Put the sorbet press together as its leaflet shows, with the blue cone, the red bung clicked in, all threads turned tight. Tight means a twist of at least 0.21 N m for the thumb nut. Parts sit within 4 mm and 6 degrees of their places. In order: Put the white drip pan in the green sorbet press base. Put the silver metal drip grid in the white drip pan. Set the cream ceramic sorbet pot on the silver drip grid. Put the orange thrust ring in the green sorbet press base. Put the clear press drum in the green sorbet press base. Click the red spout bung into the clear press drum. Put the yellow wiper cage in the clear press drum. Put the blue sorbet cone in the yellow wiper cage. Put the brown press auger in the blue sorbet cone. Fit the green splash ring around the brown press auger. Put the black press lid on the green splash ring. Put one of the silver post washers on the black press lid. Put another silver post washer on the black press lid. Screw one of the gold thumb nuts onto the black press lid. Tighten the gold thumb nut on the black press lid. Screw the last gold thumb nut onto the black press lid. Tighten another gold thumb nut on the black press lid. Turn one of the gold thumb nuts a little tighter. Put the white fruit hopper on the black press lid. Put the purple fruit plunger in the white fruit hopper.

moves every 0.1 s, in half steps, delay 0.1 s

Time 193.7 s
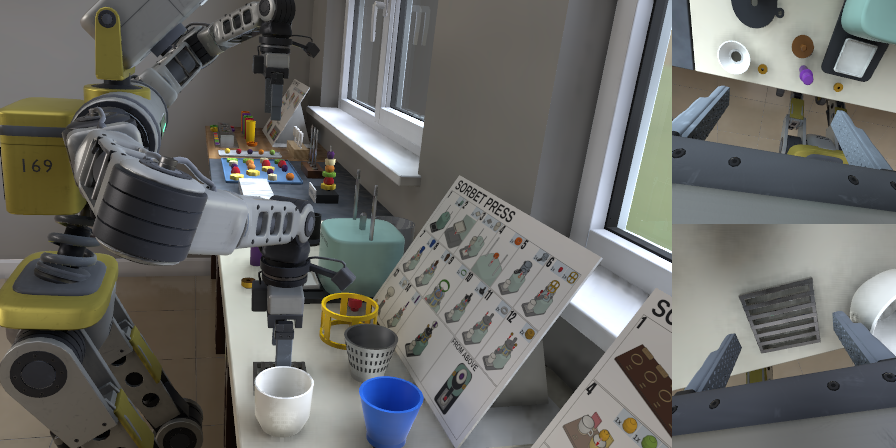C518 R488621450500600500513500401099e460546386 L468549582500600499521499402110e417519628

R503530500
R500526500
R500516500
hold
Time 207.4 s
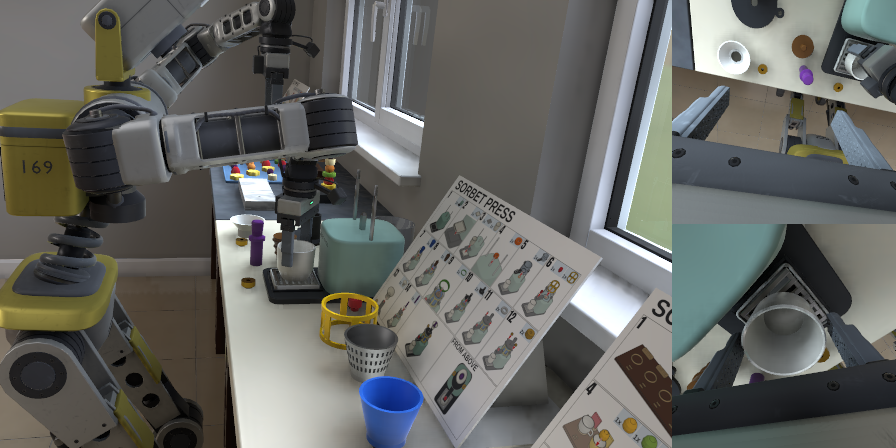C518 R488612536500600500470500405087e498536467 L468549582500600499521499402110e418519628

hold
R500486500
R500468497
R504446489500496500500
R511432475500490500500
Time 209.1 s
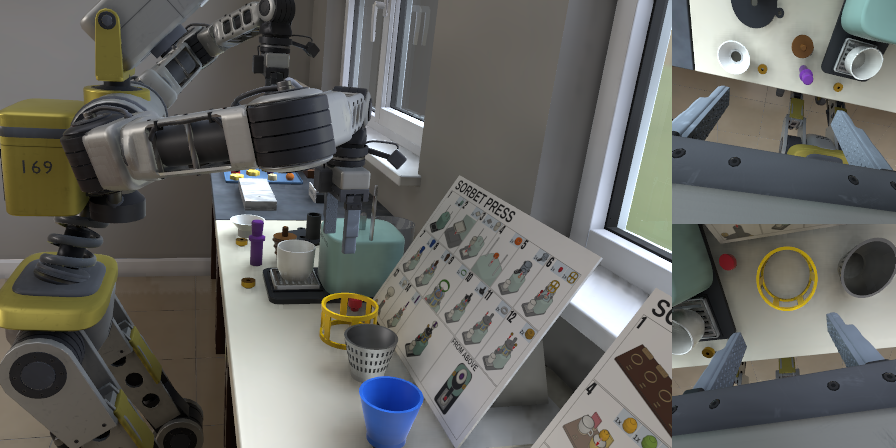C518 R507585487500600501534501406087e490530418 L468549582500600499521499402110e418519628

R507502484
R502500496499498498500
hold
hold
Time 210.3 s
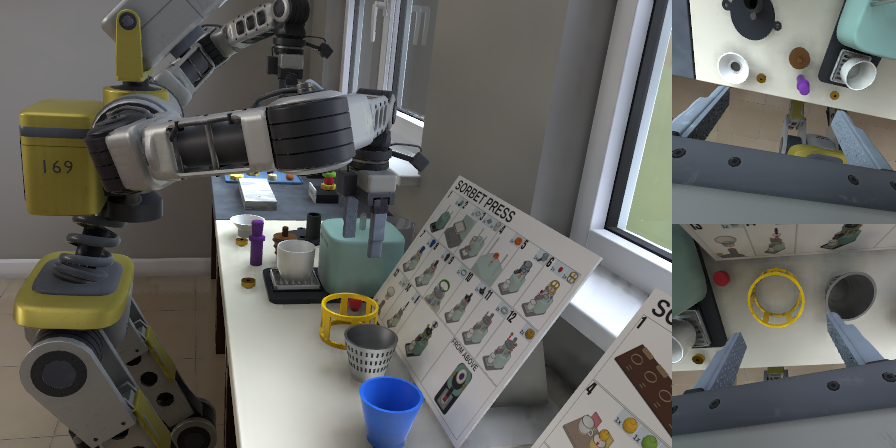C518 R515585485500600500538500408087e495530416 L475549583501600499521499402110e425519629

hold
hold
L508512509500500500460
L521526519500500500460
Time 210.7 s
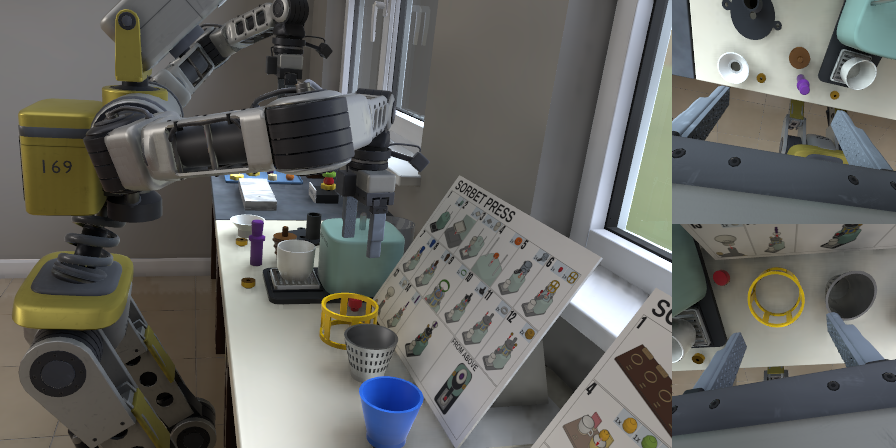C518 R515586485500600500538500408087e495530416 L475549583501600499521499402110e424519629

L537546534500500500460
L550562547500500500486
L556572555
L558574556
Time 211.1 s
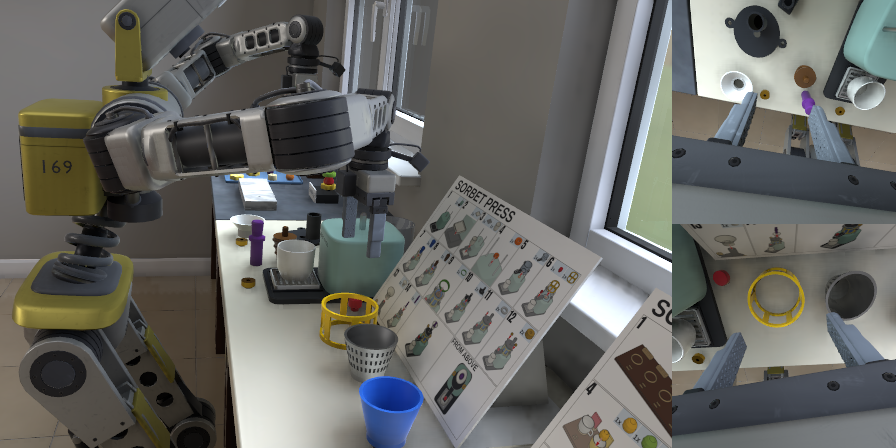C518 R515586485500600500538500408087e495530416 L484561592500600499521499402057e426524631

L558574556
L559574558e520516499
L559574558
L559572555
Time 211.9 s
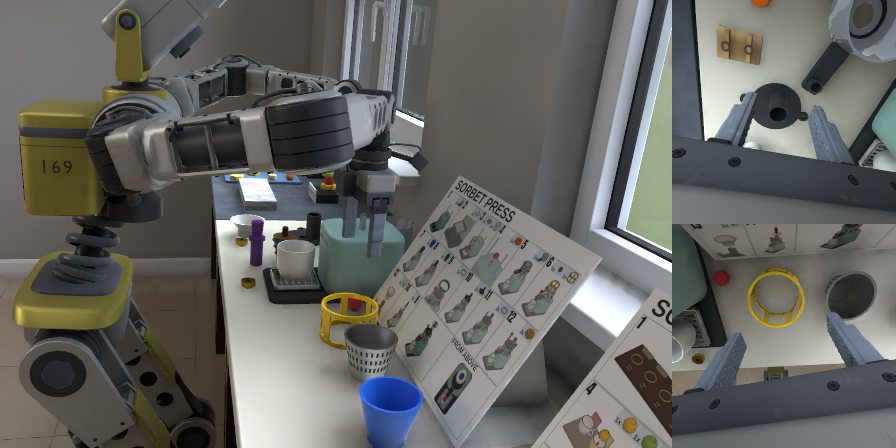C518 R515586485500600500538500408087e495530416 L510594617499600499521499402057e438534630

L559572555e559526474
L561572554
L557566552
L553562547
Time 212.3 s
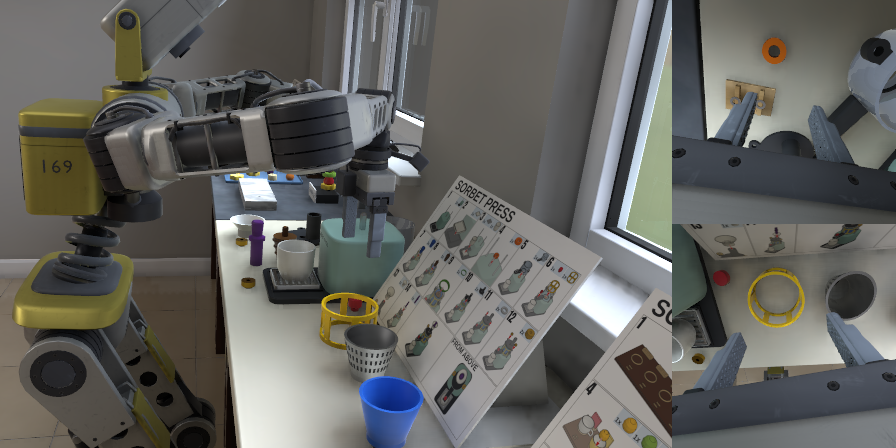C518 R515586485500600500538500408087e495530416 L523610629499600499521499402057e451541624

L538552533
L521542516
L509524505
L506508500
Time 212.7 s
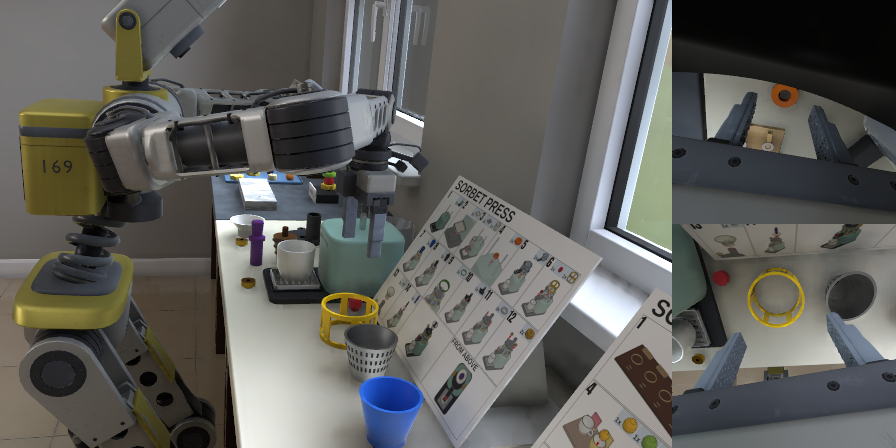C518 R516586485500600500538500408087e495530416 L530621636500600499521499402057e462551615

hold
L502500499
hold
hold
L500512500
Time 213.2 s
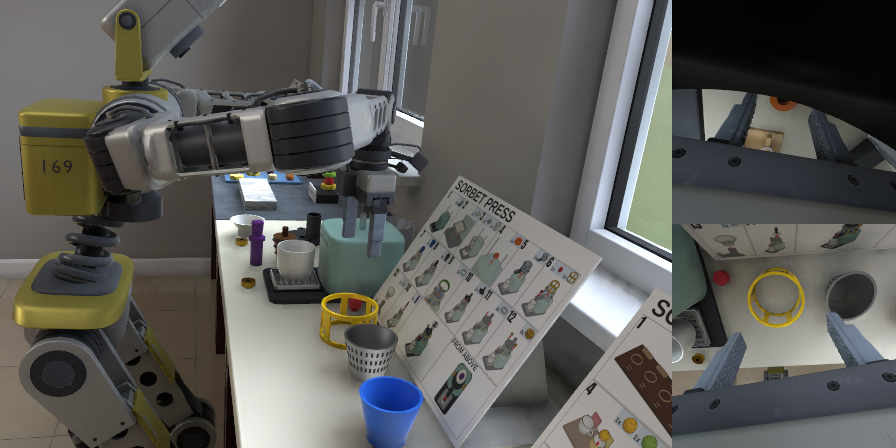C518 R515586485500600500538500408087e495530416 L530621635500600499521499402057e463551614

L500524500
L500530500501500502500
L500528500
L500516500
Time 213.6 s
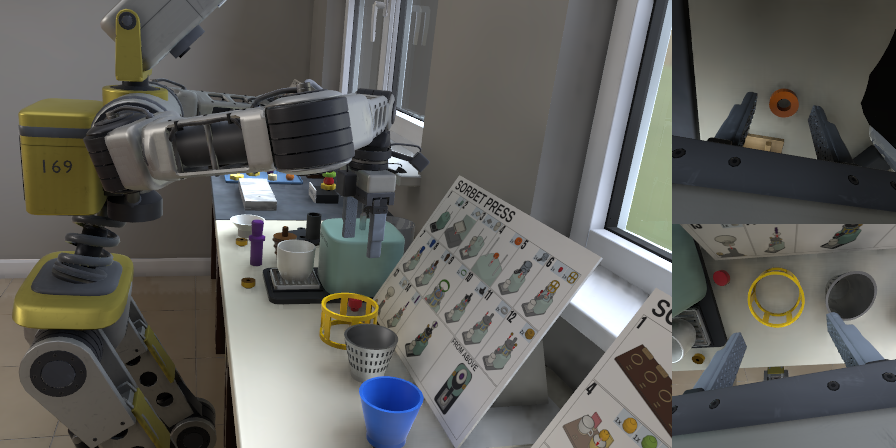C518 R515586485500600500538500408087e495530416 L530626635500600500521500402057e464554613

hold
hold
L500500500500500500470
hold
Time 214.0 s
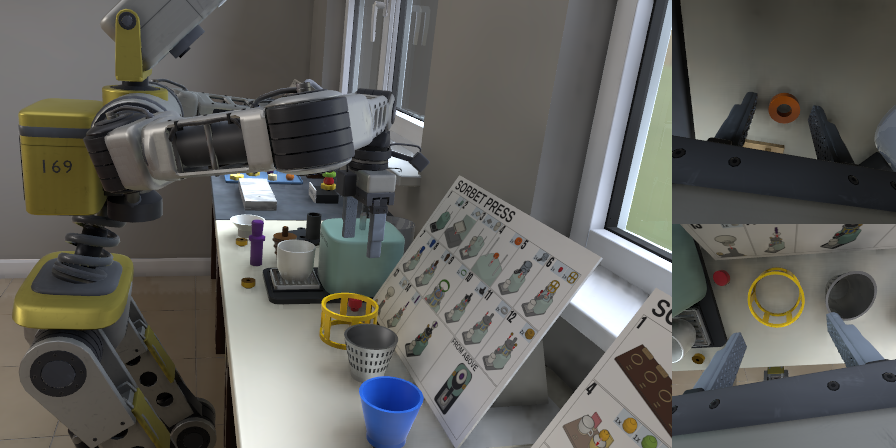C518 R515586485500600500538500408087e495530416 L530628635500600500521500402057e464555612

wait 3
L500500500500500500494
hold
hold
L500482500
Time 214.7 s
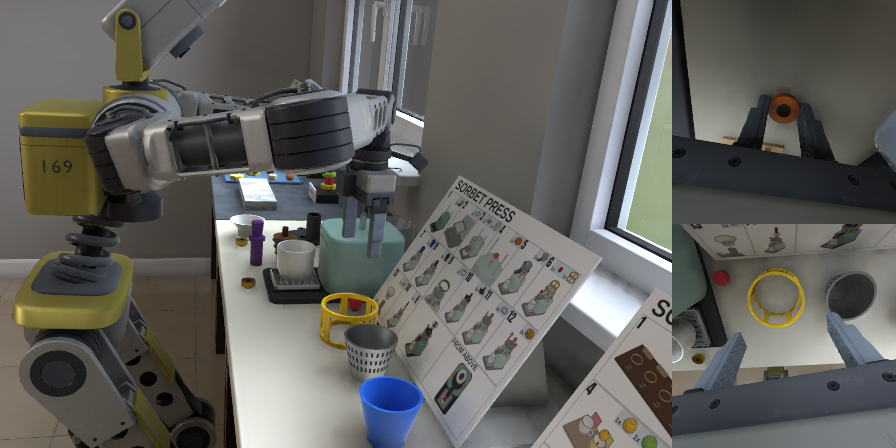C518 R515586485500600500538500408087e495530416 L530628635500600500521500402031e464555612

L500460500
L500432500
Re500502500 L500408494500502500500e487444516
L504398483500508500500e486438509
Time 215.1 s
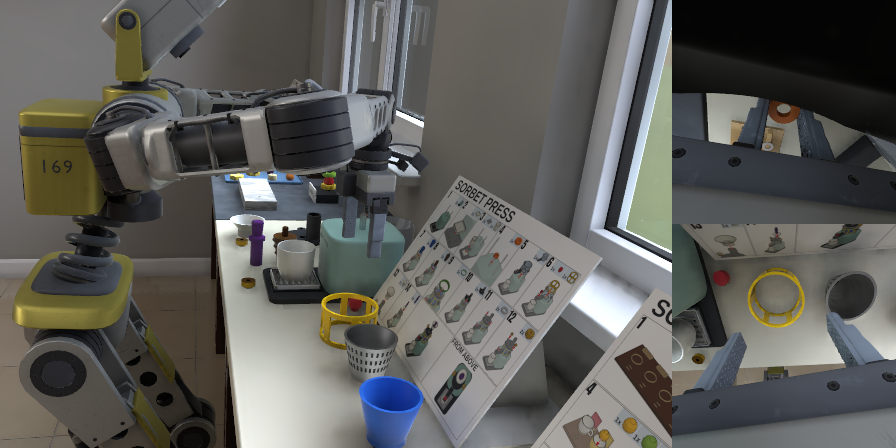C518 R516586485500600500538500408087e495530416 L530617635500600500521500402031e462551614

L509400467500516500500
L514414449498524501500
L519428432498532501500
L524448423500536500500
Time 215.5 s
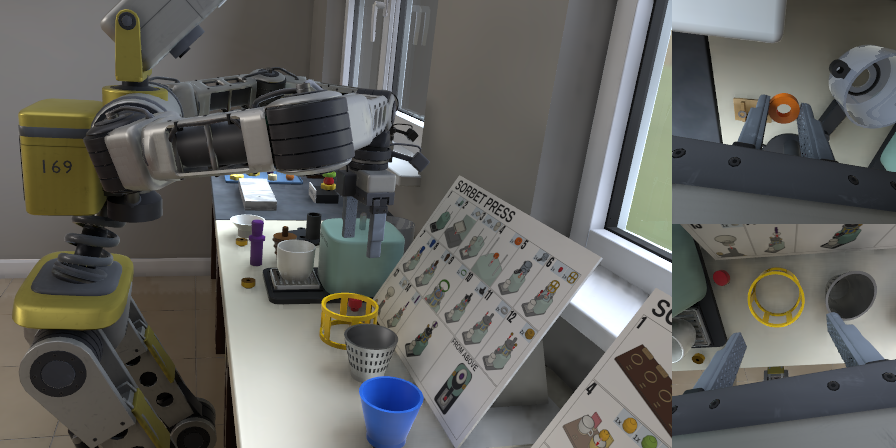C518 R515586485500600500538500408087e495530416 L532596626500600500507500400031e461539615

L524462420500536500500
L521472420500538500500e516480476
L517478418500538500500e516480476
L510482416498538501500e513484478
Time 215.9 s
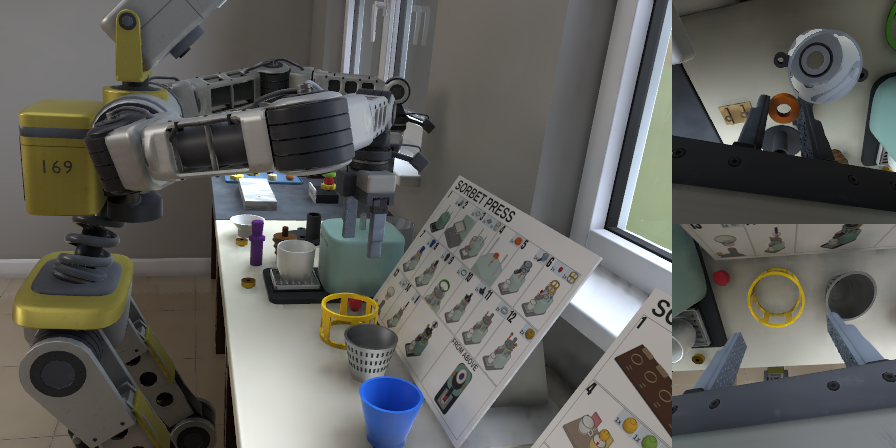C518 R515586485500600500538500408087e495530416 L537588608500600500477501403031e464534610

L505482415498538501500
L497486416500536500500
L492488413499536498500
L485490411497538500500
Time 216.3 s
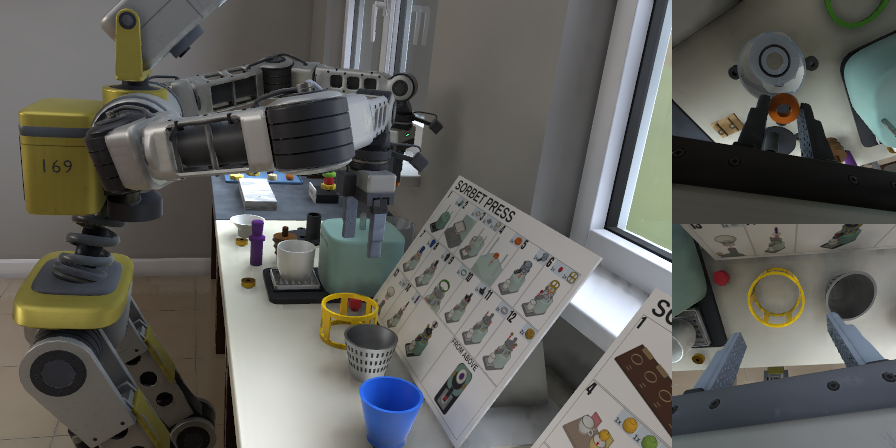C518 R515586485500600500538500408087e495530416 L537584589500600500451500413031e467530606

L478492411498538501500e505488488
L471496409500536500500e503482487
L466498406500536500500
L461498407498538501500
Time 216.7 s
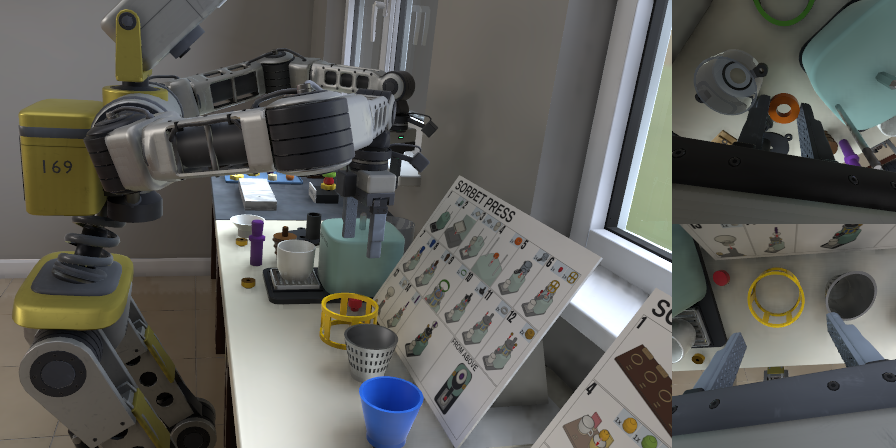C518 R515586485500600500538500408087e495530416 L532583569500600500428500431031e468528604

L461500407498538501500
L461502407500536500500
L464502413500534500500e515492472
L473510439498524501500e512494477
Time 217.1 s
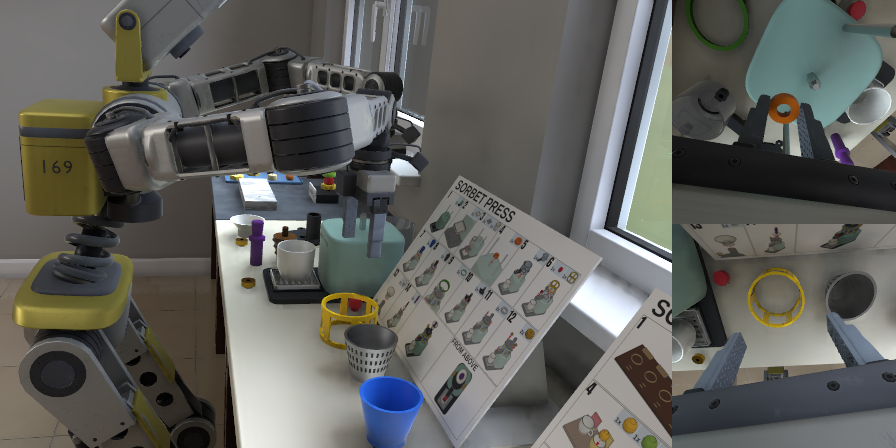C518 R516586485500600500538500408087e495530416 L523583548500600500411500454031e470527600

L486516470498512501500e508502488
L495512488
L500504497
L500500500500500500500
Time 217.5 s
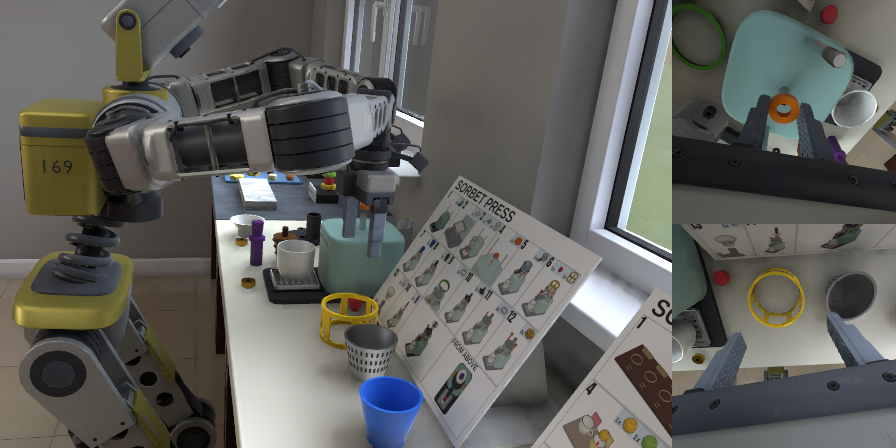C518 R516586485500600500538500408087e495530416 L520585542500600499408500462031e472526596

hold
hold
L500514503
L500530503502500499500
L498542501
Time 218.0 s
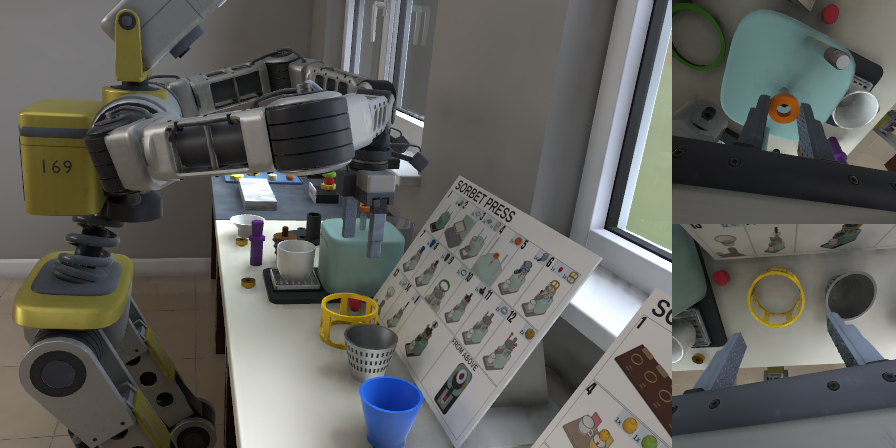C518 R515586485500600500538500408087e495530416 L520587542500600500408500462031e472527597

L497546500
L500538500
L501524502
L500512500
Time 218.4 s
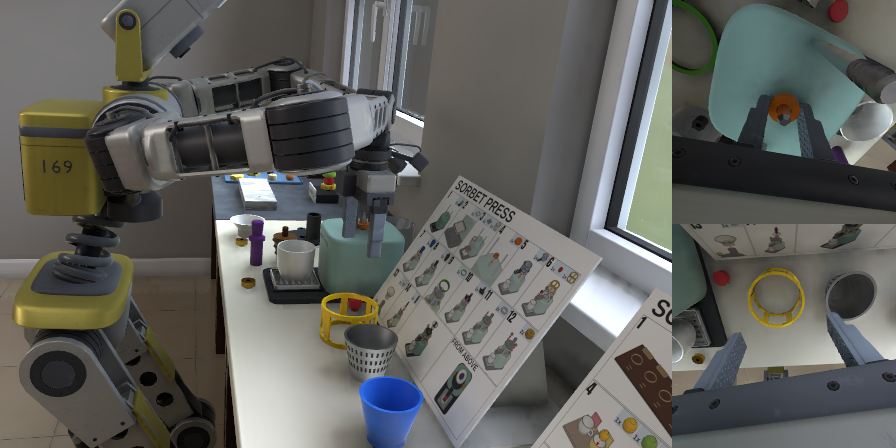C518 R515586485500600500538500408087e495530416 L520595542500600500408500462031e473531597

hold
hold
L500502500501500502513
hold
hold
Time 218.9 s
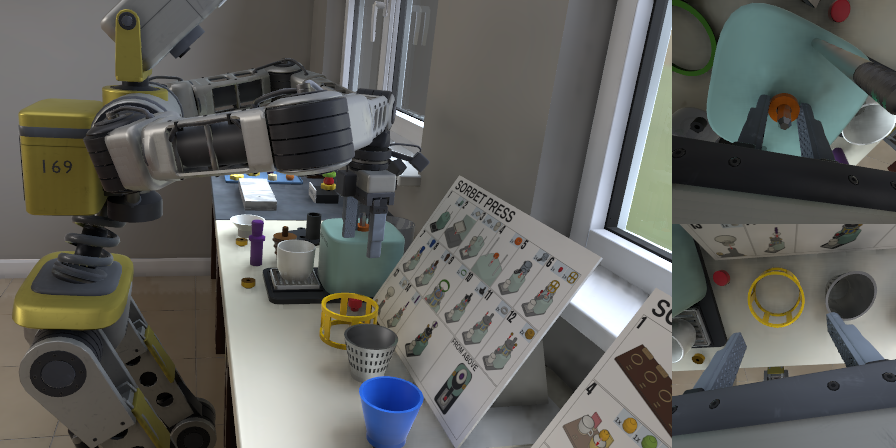C518 R515586485500600500538500408087e495530416 L520596542500600500408500462033e473532597

hold
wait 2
L500484500
L501466502
L505440506499498498500e490466501
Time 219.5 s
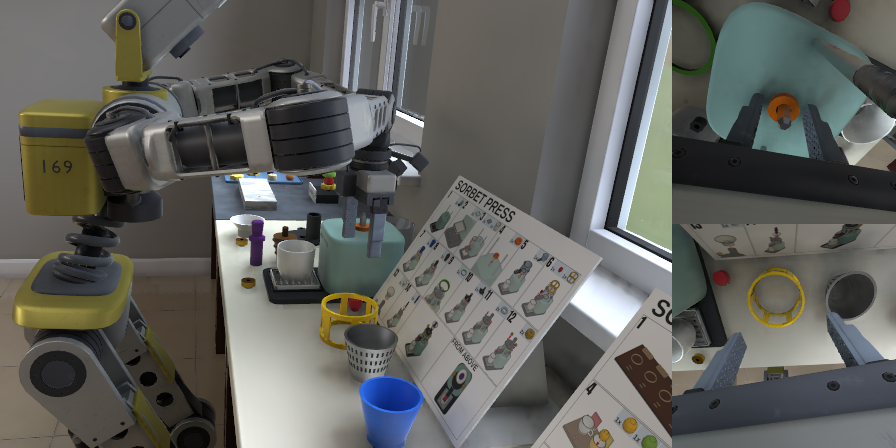C518 R516586485500600500538500408087e495530416 L520595542500600501407500462044e473532597

L510424518500492500514
L522438542500480500500
L534462563500470500500
L540476573500466500500
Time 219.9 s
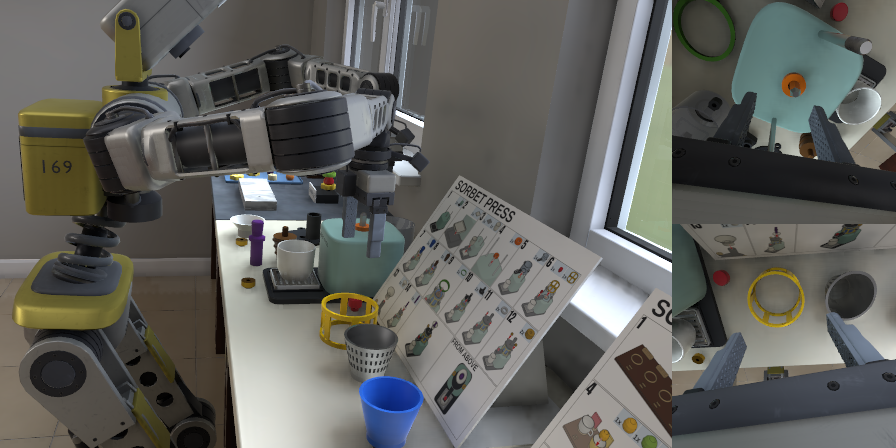C518 R515586485500600500538500408087e495530416 L522582547500600500411500455058e471525598

L540482573500466500500
L535488570500466500500
L528494571500464500500
L518502568500464500500e489498515
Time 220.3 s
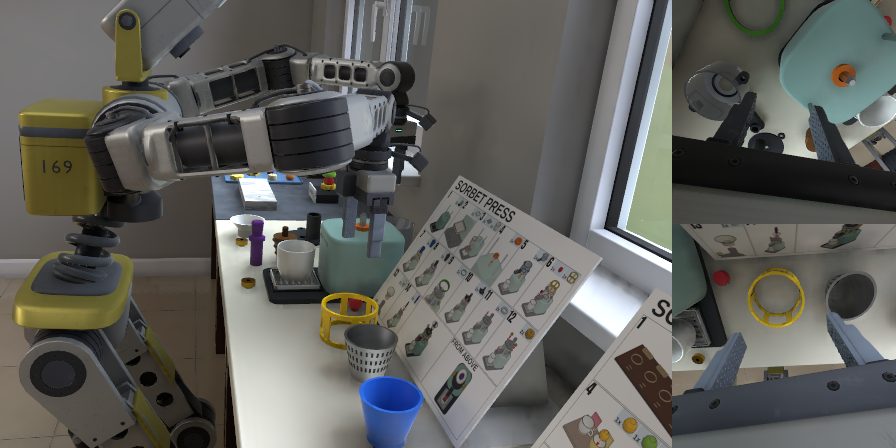C518 R515586485500600500538500408087e495530416 L531577563500600500425500433058e469526600

L508510566500466500500
L499518564502466499500
L489528561502466499500
L478536558500466500500
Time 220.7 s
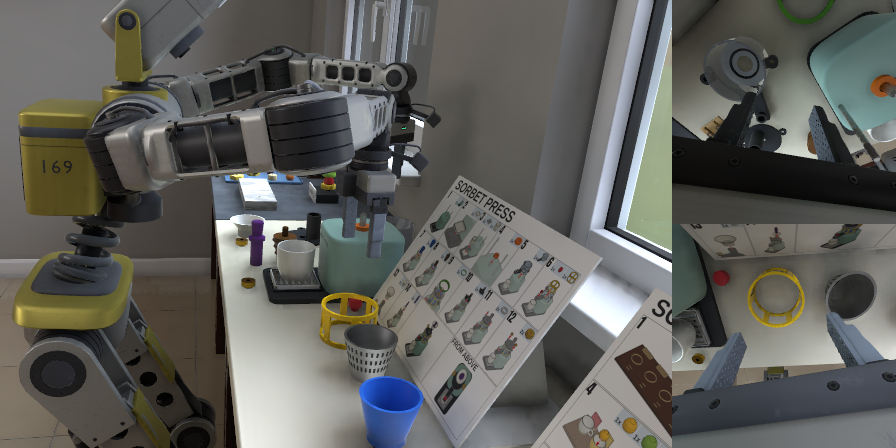C518 R515586485500600500538500408087e495530416 L533579578500600500446500416058e466527605

L471544556500466500500
L465548555500466500500
L466552552500466500500e462514539
L470562546500470500500
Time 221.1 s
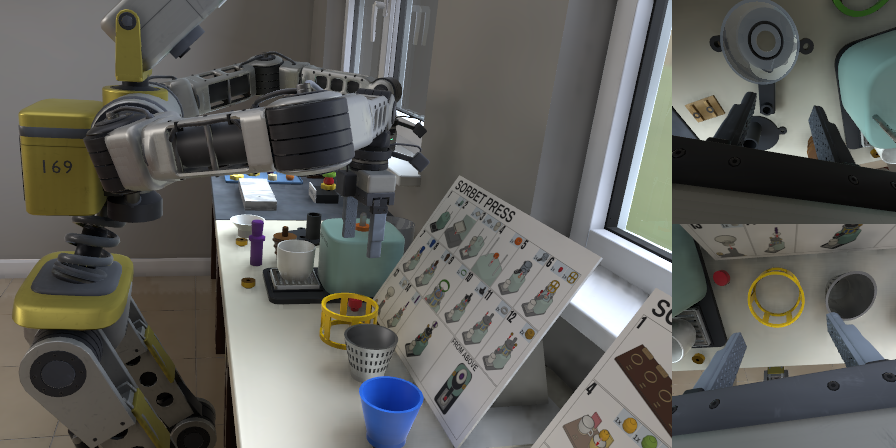C518 R516586485500600500538500408087e495530416 L527589591500600500470500404058e459531615

L477568535500478500500
L487558519
L497538505500496500500
L500518500
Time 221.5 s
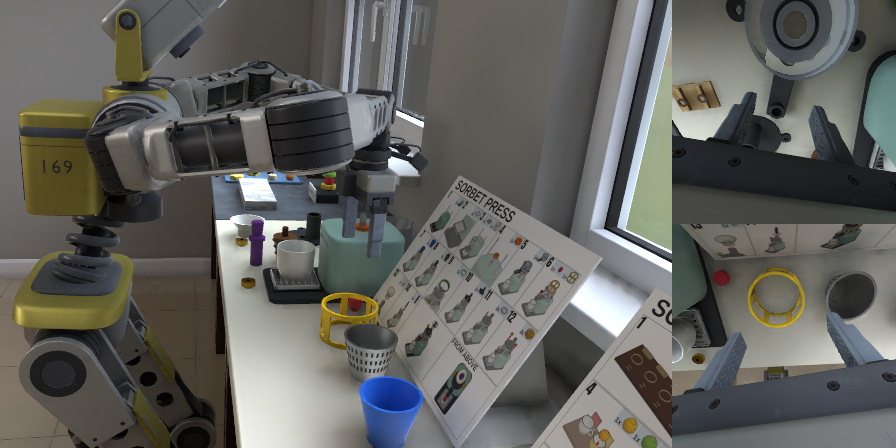C518 R515586485500600500538500408087e495530416 L523602599500600500487500401058e454536620

L500506500
hold
hold
L500514500
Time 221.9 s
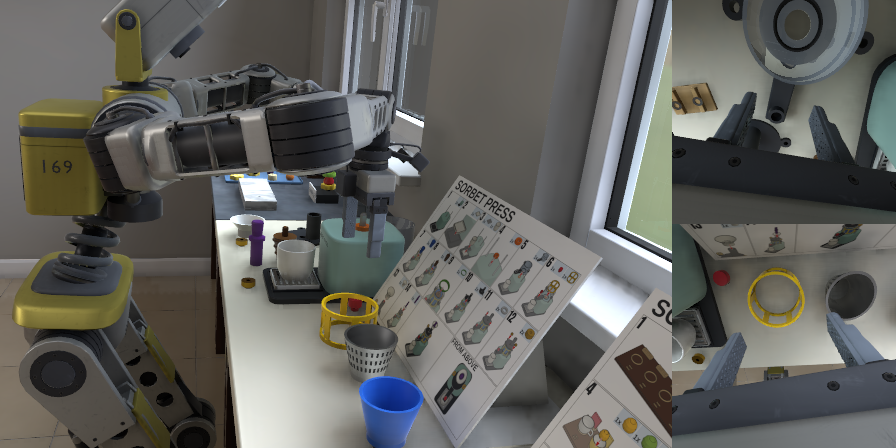C518 R515586485500600500538500408087e495530416 L522605599500600500488500401058e455537620

L500532500500502500500
L500548500
L500558500e507520496
L500564500e509522495
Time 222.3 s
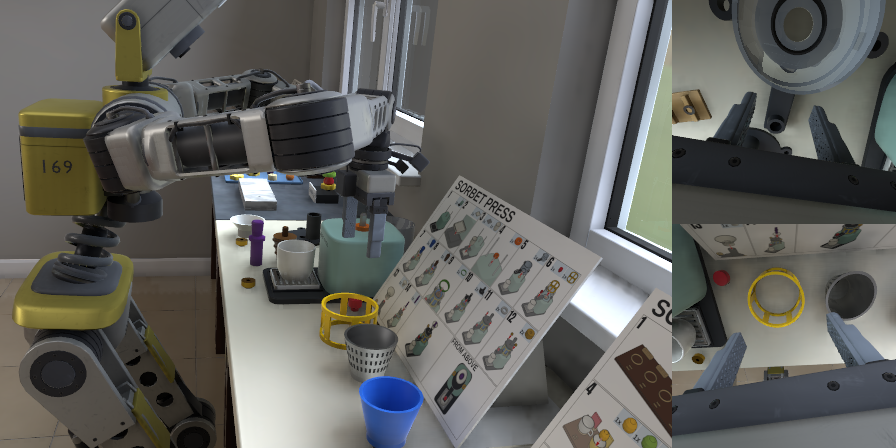C518 R515586485500600500538500408087e495530416 L522613598500600500487500401058e455540620

L500562500e510522494
L499550498e510520494
L499536498e507520496
L500520500
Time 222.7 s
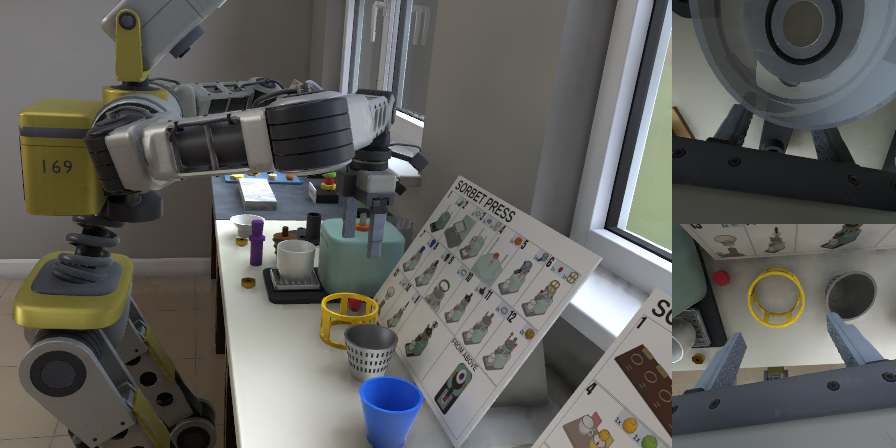C518 R515586485500600500538500408087e495530416 L522625598500600500487500401058e458544619

hold
hold
L500498500500500500464
hold
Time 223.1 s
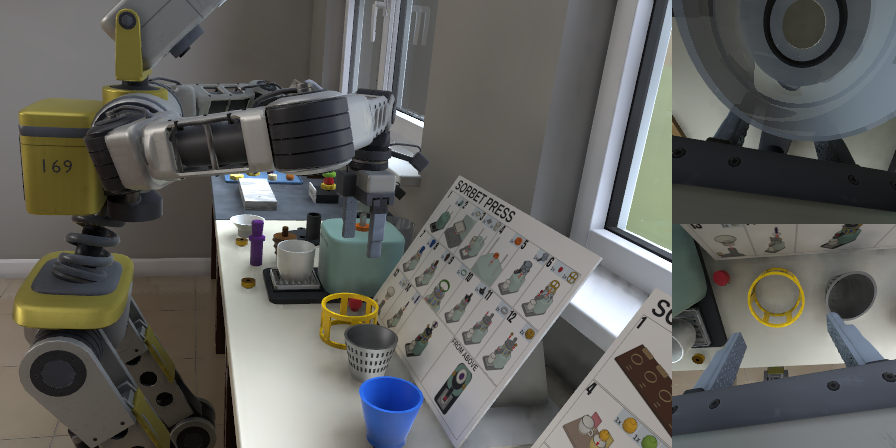C518 R515586485500600500538500408087e495530416 L522627598500600500487500401052e458546619

hold
hold
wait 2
L500486500
L500466497
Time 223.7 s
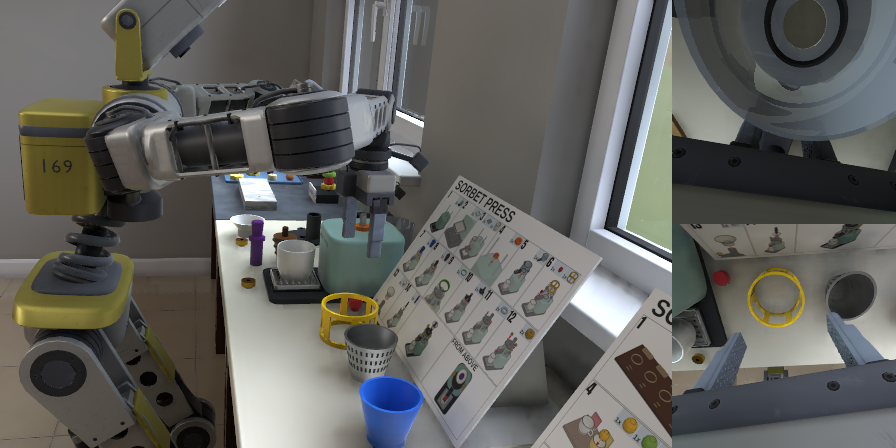C518 R516586485500600500538500408087e495530416 L522627598500600500487500401034e458546619

L496440485500498500500
L490420469500496500500
L488410461500494500500e493456501
L485410458500492500500e495452497
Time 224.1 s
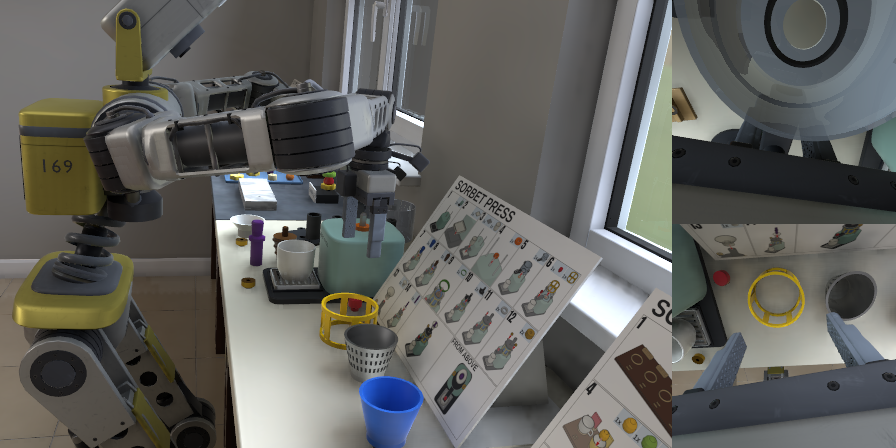C518 R516586485500600500538500408087e495530416 L521612594500600500489500401034e456541620

L485410458500494500500e493454495
L485408458500494500500
L487408456500492500500
L486408455500492500500
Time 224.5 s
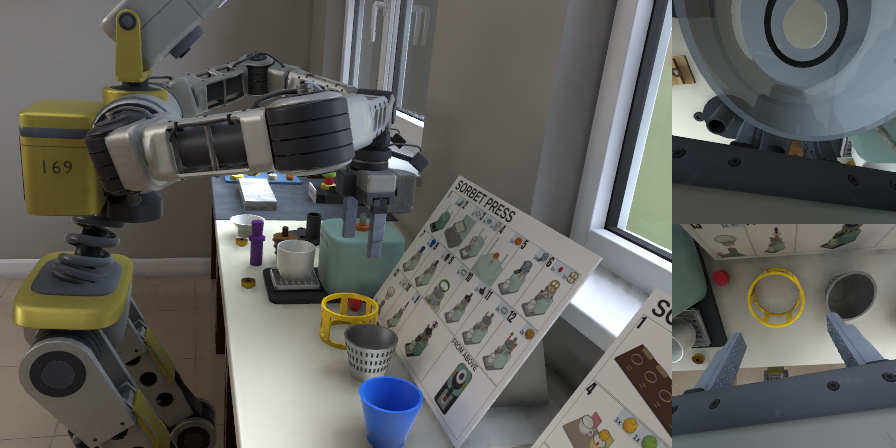C518 R516586485500600500538500408087e495530416 L517592585500600500495500400034e454531619

L484410453498494501500
L483412452498494501500e499452480
L482416447500492500500
L480422439500490500500
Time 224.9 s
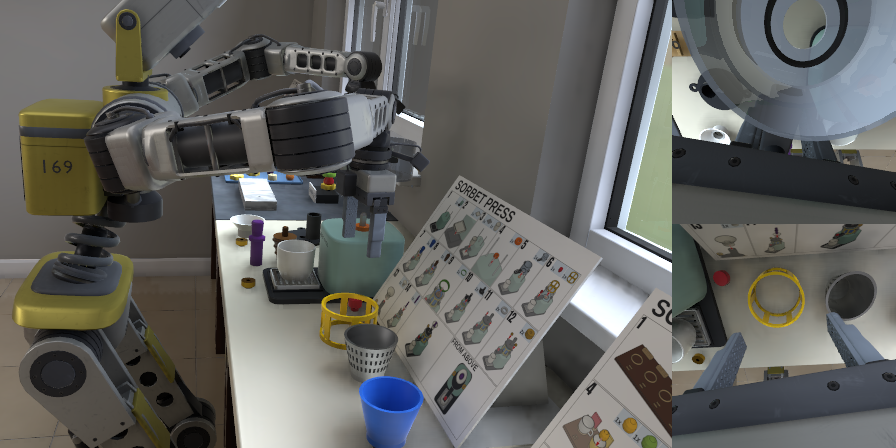C518 R516586485500600500538500408087e495530416 L514572574500600500500500400034e454521616

L476434428500488500500
L473448421499486498500
L471468412499486498500
L470488408500486500500e516470457
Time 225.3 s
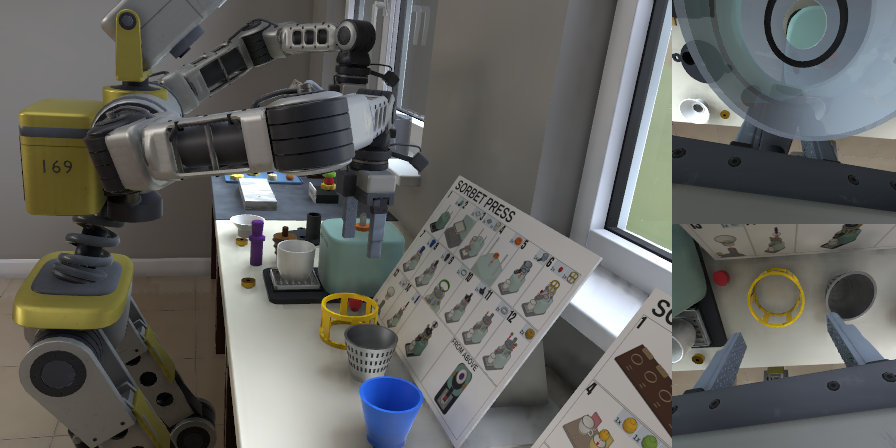C518 R515586485500600500538500408087e495530416 L508559558500600500510500401034e456513609

L471514412500486500500e518478459
L474540422500488500500e521494466
L483566452499492498500e523512484
L493580480e520524499
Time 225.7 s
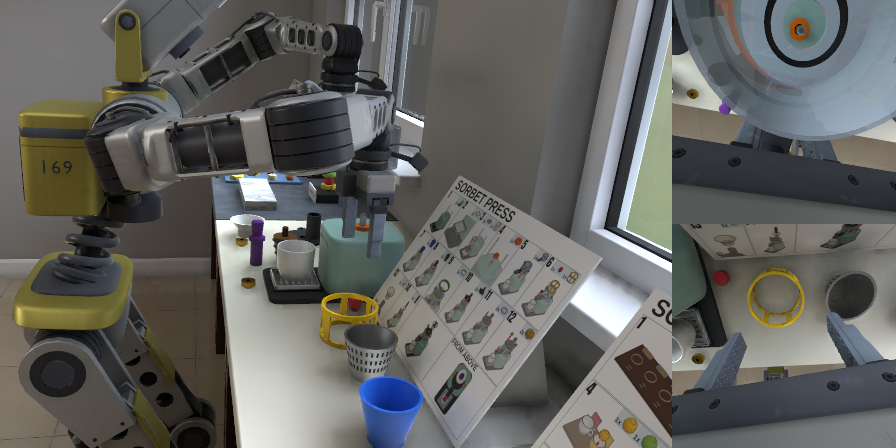C518 R515586485500600500538500408087e495530416 L502564539500600500520500402034e460509600

L499566496e514524504
L500542500498500501500e508516504
L500520500
hold
